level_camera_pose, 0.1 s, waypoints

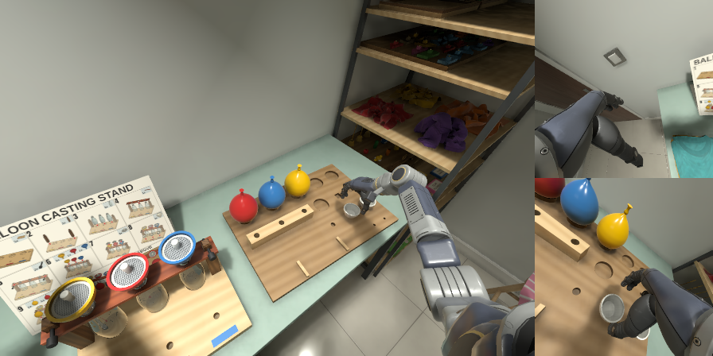R 315 663 544, 0 100 0, -52 0 85, 76, tips 15 1 124, 24 92 126, 6 92 125, -10 40 66, -21 39 60. L -693 302 -45, 0 100 0, 87 0 -49, 96, tips 15 12 123, 21 -106 124, 4 -106 125, -13 -107 122, -28 -104 102. Base. Camera 1547, 0 70 71, 100 0 0
R579666386500600500448500585076t500500500i500500500m500500500r500500500l500500500 L327576239500600500587500451096t500500500i500500500m500500500r500500500l500500500 B500500500

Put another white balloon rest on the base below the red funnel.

R579672386500600500448500585076r500500499l500500499 L327576239501600500587500451096 B500500499
